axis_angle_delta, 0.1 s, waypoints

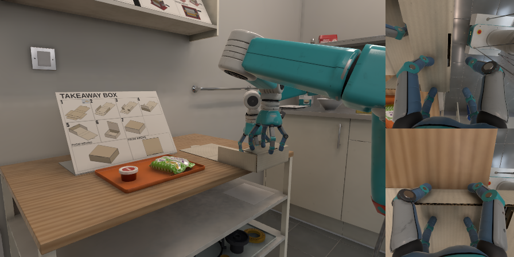R 593 -75 20, 1 -14 -99, -74 66 -10, 90, tips 0 -52 123, 51 0 123, 0 51 123, -49 0 123. L 460 40 78, 1 4 -100, -65 -76 -3, 80, tips 0 47 123, 46 0 123, 0 -47 123, -47 0 123. Base. Camera -19 758 275, 76 -63 -16, -64 -77 0

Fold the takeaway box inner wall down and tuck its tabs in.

right position: -0.2 -0.2 -1.3; rotation: -0.92 -0.05 0.38 2.0; gripper: 9.1; thumb: 0.0 0.1 0.0; index: 0.1 0.0 -0.1; middle: 0.0 0.1 0.1; ring: 0.2 0.0 0.1
left position: 0.0 -1.1 -0.3; rotation: 0.87 0.35 -0.35 0.7; gripper: 7.9; thumb: 0.0 0.0 0.0; index: 0.3 0.0 0.1; middle: 0.0 0.1 0.0; ring: 0.0 0.0 0.0
base: 0.0 0.0 0.0
